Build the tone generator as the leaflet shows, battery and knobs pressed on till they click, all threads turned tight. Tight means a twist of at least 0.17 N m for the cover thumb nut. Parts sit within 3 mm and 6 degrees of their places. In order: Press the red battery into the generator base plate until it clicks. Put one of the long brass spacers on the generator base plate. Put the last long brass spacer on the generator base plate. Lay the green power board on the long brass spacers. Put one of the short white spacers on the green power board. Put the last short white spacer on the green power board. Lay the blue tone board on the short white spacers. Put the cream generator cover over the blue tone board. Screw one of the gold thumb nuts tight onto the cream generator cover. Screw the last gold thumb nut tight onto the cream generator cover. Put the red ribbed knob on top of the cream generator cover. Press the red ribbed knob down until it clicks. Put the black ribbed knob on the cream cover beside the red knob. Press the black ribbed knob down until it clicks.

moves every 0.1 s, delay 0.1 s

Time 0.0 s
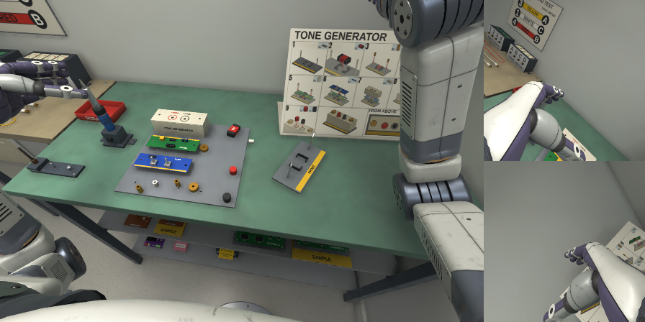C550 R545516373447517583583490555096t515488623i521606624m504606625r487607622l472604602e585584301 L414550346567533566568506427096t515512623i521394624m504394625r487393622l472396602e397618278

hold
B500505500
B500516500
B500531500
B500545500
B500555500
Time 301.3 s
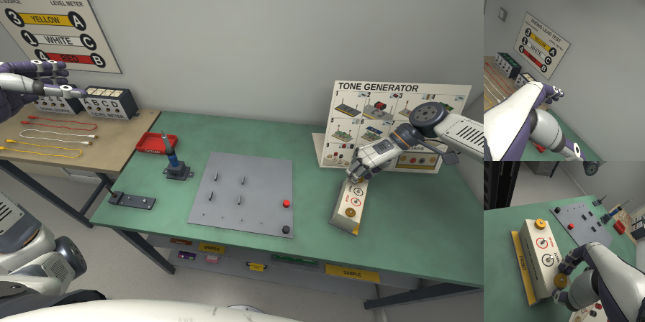C550 R590630344499600501404499471033t515523624i524571625m507571625r490540566l478539559e624562275 L414550346567533566568506427096t515512623i521394624m504394625r487393622l472396602e397618278

R500501500499451499500e469499536
R500502501499467499500
R501503500500486499500
R502504499
hold
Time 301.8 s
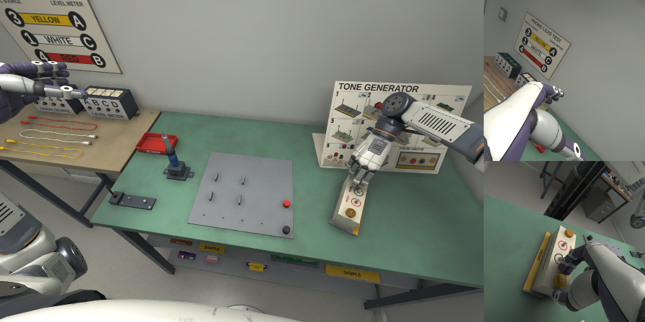C550 R590630344499600500436499423033t515523624i524571625m507571625r490540566l478539559e613563289 L414550346567533566568506427096t515512623i521394624m504394625r487393622l472396602e398618278

hold
hold
R501501501t500505500i500496500m500496500
R500500501i500495500m500495500
Rt500505500i500495500m500495500
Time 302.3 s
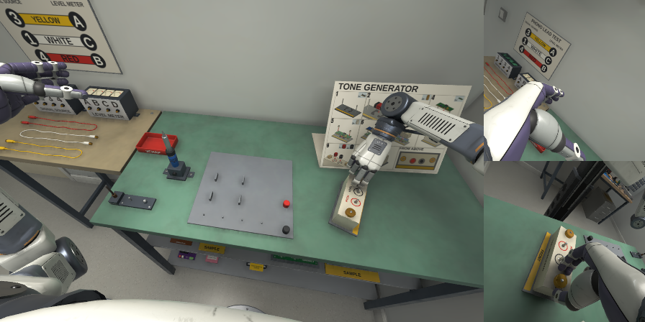C550 R590630344499600500436499423029t515525624i524569625m507569625r490540566l478539559e612563289 L414550346567533566568506427096t515512623i521394624m504394625r487393622l472396602e398618278

Rt500505500i500495500m500495500
Rt500504500i500495500m500495500
R501500500t500499500i500495500m500495500
Ri500494500m499500500
Rt501511497i499496498m499496498
Rt502521494i498492497m499492496r500500497l501500498
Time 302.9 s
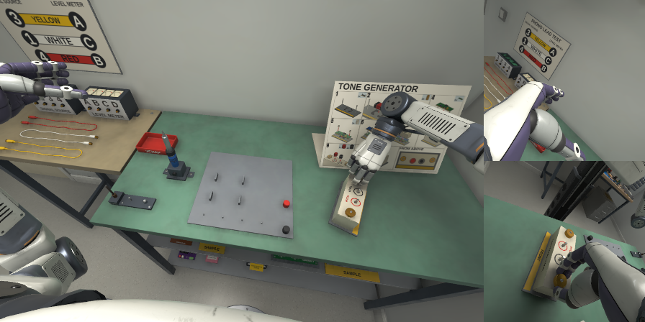C550 R590630344499600500436500423020t515528625i524561626m506563626r490540566l478539559e613563289 L414550346567533566568506427096t515512623i521394624m504394625r487393622l472396602e398618278

Rt502523493i498490496m500490496
R500501500t502517495i498491497m500492497r500500497l501501497
R499502500500502500500t502517495m500491497r500500497
R500502500500510500500t502518494m500491496l500500498
R500502500500520500500t502521493i498490497m500490496r500500497l500500498
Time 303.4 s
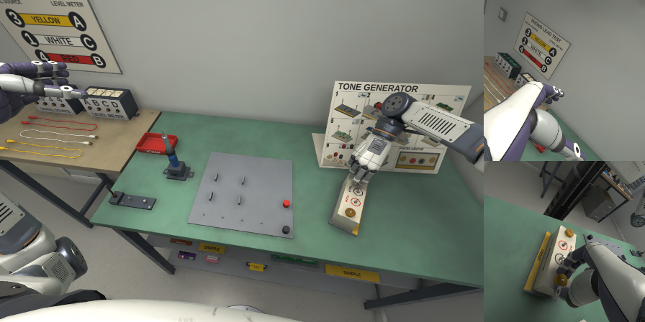C550 R590630344500600500434500425016t515531624i524562625m506562625r490540561l479540556e613563289 L414550346567533566568506427096t515512623i521394624m504394625r487393622l472396602e398618278

R500503500500534500500t503523492i498488496m500489495l500500498
R500503500500546500500t503524491m500488495r500501497l500501498e528499466
R501503500500552500500l500501498
R501502500500554500500t508525491l500501498
R501503500500554500500t507524491r499501498e526495457
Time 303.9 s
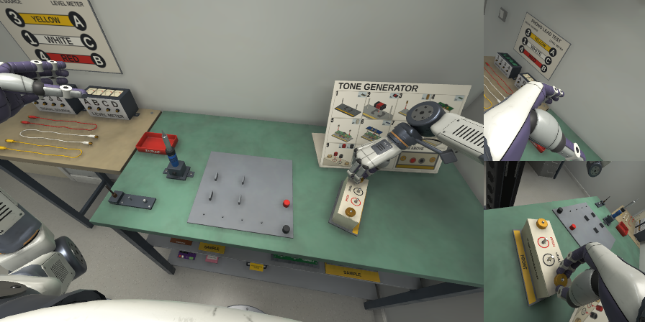C550 R591630344501600500401501486015t512531624i524561625m507562625r491541558l478541552e623562277 L414550346567533566568507427096t515512623i521394624m504394625r487393622l472396602e398618279

R501503500500553501500
R502503500501549501500
R502503500501544500500e513487471
R502503500500540500500
R502503500500536500500
